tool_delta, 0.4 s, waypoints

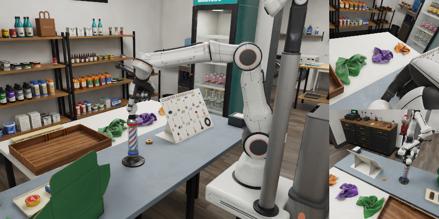R -157 394 1241, -30 95 7, 19 -2 98, 30, tips 21 31 176, 21 101 177, 9 64 89, -14 61 79, -31 59 72. Base. Camera 714, 0 32 95, 100 -1 0

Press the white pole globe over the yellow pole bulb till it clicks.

R499500505500500500485t501524495i503476494m500500500r499500500l501500500 B500500500
